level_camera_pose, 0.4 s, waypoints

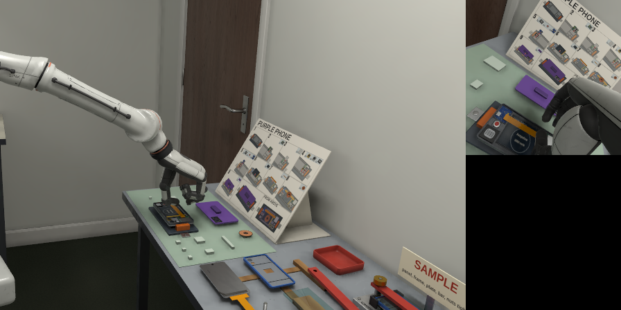R -105 562 1358, -2 100 3, 90 0 43, 7, tips 24 46 155, 25 88 157, 9 62 105, -14 57 94, -30 55 84. Base. Camera 1395, 2 28 96, 100 -8 0
R474641590498600503590500543007t500500500i500500500m500500500r500500500l500500500 B500500500

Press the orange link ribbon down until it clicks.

R474639589498600503590500543007t500499500i501500500l500501499
